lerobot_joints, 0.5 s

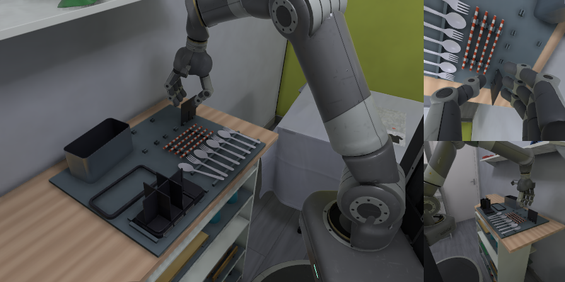R joints 26 26 -35 91 3 72 -68, 454 -456 146, 16 -5 -99, 94 -31 17, 30, tips 0 -28 175, 30 26 178, 0 26 178, -30 25 178. Torso joints 566. Base. Camera 404 475 681, -3 -80 -60, -100 2 2
{"j1.pos": 25.6, "j2.pos": 26.4, "j3.pos": -34.7, "j4.pos": 90.6, "j5.pos": 3.3, "j6.pos": 72.3, "j7.pos": -68.3, "grip.pos": 20, "thumb_x.pos": 0.0, "thumb_y.pos": -27.7, "thumb_z.pos": 175.5, "index_x.pos": 30.3, "index_y.pos": 25.6, "index_z.pos": 177.8, "middle_x.pos": 0.0, "middle_y.pos": 25.8, "middle_z.pos": 178.5, "ring_x.pos": -30.3, "ring_y.pos": 25.2, "ring_z.pos": 177.9, "t1.pos": 566.2, "forward.pos": 0.0, "left.pos": 0.0, "turn_left.pos": 0.0}

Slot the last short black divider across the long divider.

{"j1.pos": 31.2, "j2.pos": 34.9, "j3.pos": -37.5, "j4.pos": 80.0, "j5.pos": 6.9, "j6.pos": 75.2, "j7.pos": -58.2, "grip.pos": 20, "thumb_x.pos": 0.0, "thumb_y.pos": -27.1, "thumb_z.pos": 175.2, "index_x.pos": 30.3, "index_y.pos": 25.7, "index_z.pos": 177.7, "middle_x.pos": 0.0, "middle_y.pos": 25.9, "middle_z.pos": 178.4, "ring_x.pos": -30.3, "ring_y.pos": 25.9, "ring_z.pos": 177.9, "t1.pos": 566.3, "forward.pos": 0.0, "left.pos": 0.0, "turn_left.pos": 0.0}
